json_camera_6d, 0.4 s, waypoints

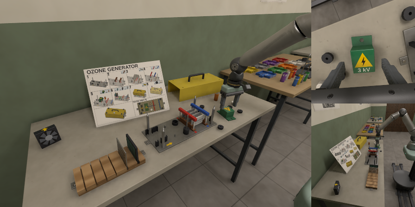R 397 11 854, 2 86 50, -95 17 -26, 73. Base. Camera 511, -1 -86 -51
{"arm": {"position": [0.397, 0.011, 0.854], "rotation": [0.304, 0.476, -0.825, -0.952, 0.166, -0.255], "gripper": 0.073}, "base": [0.000, 0.000, 0.000]}

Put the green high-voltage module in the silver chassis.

{"arm": {"position": [0.397, 0.038, 0.870], "rotation": [0.304, 0.476, -0.825, -0.952, 0.166, -0.255], "gripper": 0.073}, "base": [0.000, 0.000, 0.000]}
